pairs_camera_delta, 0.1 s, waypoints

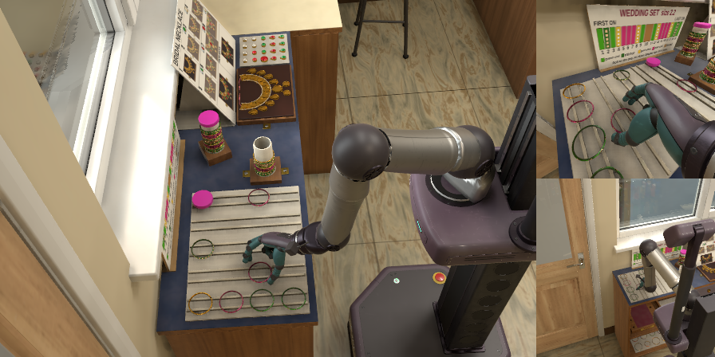R -21 226 1436, -40 80 45, -69 -59 43, 69, tips 15 5 125, 23 89 126, 7 89 126, -10 40 66, -21 39 59. Base. Camera 1297, -6 -62 -78

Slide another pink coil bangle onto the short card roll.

position x=+1 y=+7 z=+10 rotation rx=+0.0 ry=+0.0 rz=+0.1 grip=-14 thumb thumb_x=+0 thumb_y=+6 thumb_z=+0 index index_x=+0 index_y=-7 index_z=+0 middle middle_x=+0 middle_y=-8 middle_z=+0 ring ring_x=+0 ring_y=+0 ring_z=+0 little little_x=-1 little_y=+0 little_z=+0 | base forward=+0 left=+0 turn_left=+0.0
